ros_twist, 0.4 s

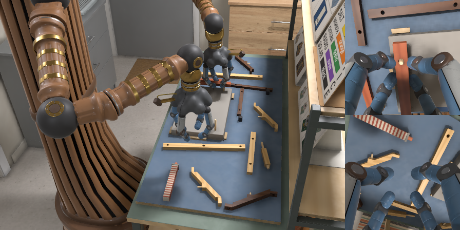R 550 -332 194, 0 0 -100, 34 94 0, 48, tips 0 -34 179, 34 0 179, 0 34 179, -34 0 179. L 579 142 91, 10 1 -100, 65 -76 5, 26, tips 0 23 179, 26 -3 179, 2 -23 178, -27 1 178. Base. Camera 759 -1334 1052, -21 76 -61, 97 22 -5

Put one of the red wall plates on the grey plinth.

right_twist: {linear: {x: 0.000, y: 0.000, z: 0.000}, angular: {x: 0.00, y: 0.00, z: 0.00}}
right_gripper: {position: 0.048}
right_thumb: {thumb_x: 0.000, thumb_y: 0.000, thumb_z: 0.000}
right_index: {index_x: 0.000, index_y: 0.000, index_z: 0.000}
right_middle: {middle_x: 0.000, middle_y: 0.000, middle_z: 0.000}
right_ring: {ring_x: 0.000, ring_y: 0.000, ring_z: 0.000}
left_twist: {linear: {x: 0.001, y: -0.001, z: -0.064}, angular: {x: 0.00, y: 0.00, z: 0.00}}
left_gripper: {position: 0.011}
left_thumb: {thumb_x: 0.000, thumb_y: 0.000, thumb_z: 0.000}
left_index: {index_x: 0.000, index_y: 0.000, index_z: 0.000}
left_middle: {middle_x: 0.000, middle_y: 0.000, middle_z: 0.000}
left_ring: {ring_x: 0.000, ring_y: 0.000, ring_z: 0.000}
cmd_vel: {linear: {x: 0.000, y: 0.000}, angular: {z: 0.000}}
